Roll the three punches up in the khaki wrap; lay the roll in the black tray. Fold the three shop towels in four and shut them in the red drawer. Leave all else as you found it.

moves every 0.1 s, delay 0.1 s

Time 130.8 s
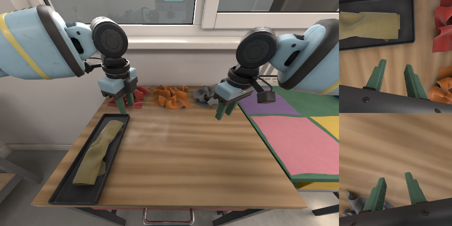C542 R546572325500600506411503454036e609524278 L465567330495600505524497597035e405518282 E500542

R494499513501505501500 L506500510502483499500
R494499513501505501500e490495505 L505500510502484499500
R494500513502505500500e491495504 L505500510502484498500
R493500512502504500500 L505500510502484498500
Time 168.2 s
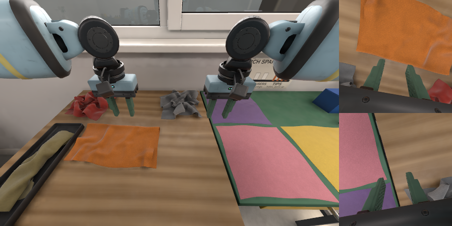C542 R539567318500600500400500500040e605515278 L464566320500600500400500501040e399514278 E500542

B502495500
B501496500
B501496500
hold
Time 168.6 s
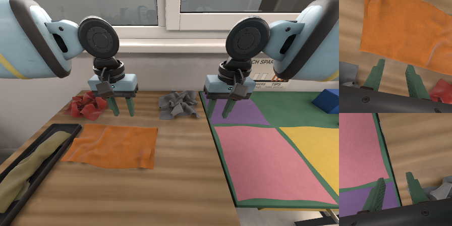C542 R539567318500600500400500500040e605515277 L464566320500600500400500501040e399514278 E500542

B501498500
hold
hold
hold
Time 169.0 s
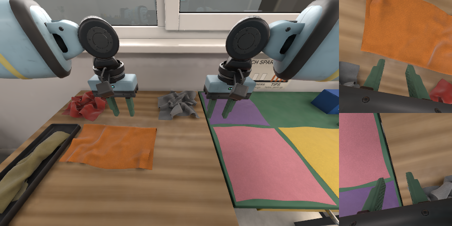C542 R539567318500600500400500500040e605515277 L464566320500600500400500501040e399514278 E500542

hold
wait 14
R500500501500500500495 L501500501500500500495
R499502506 L507502504
R498504511500500500493 L515504509500500500493
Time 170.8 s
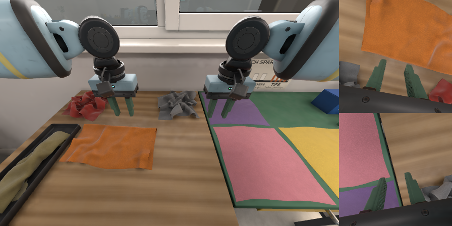C542 R539567319500600500400500501029e604515278 L466567321500600500400500501029e400514279 E500542

R498505515 L521506513
R497506518500500500493 L524506515500500500493
R497506519 L525507515
R496507520500500500494 L526508515500500500494
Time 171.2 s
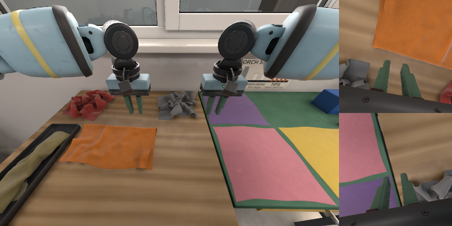C542 R538570326500600500400500501021e600517281 L475569327500600500400500501021e411516284 E500542

R497507519 L524508515e526504509
R497508518501501500495 L521509515501501499495e524504508
R497509517 L518510514e521506507
R496511515 L516512513500500500500e520508506
